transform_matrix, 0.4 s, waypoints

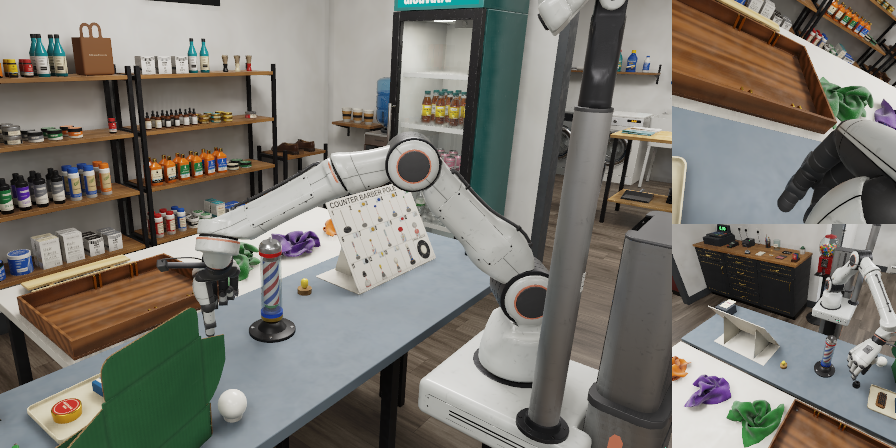R 669 350 91, 0 1 -100, 86 -51 -1, 27, tips 21 33 177, 21 102 178, 9 62 106, -14 57 94, -30 56 85. Base. Camera -293 992 714, 63 -71 -32, -75 -66 1
matrix: 0.507 0.862 -0.002 0.669 0.862 -0.507 0.014 0.350 0.011 -0.009 -1.000 0.091; gripper: 0.027; thumb: 0.021 0.033 0.177; index: 0.021 0.102 0.178; middle: 0.009 0.062 0.106; ring: -0.014 0.057 0.094; little: -0.030 0.056 0.085
base: 0.000 0.000 0.000

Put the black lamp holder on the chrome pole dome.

matrix: 0.497 0.868 0.000 0.669 0.868 -0.497 0.013 0.352 0.011 -0.007 -1.000 0.084; gripper: 0.021; thumb: 0.021 0.037 0.177; index: 0.021 0.096 0.178; middle: 0.008 0.062 0.106
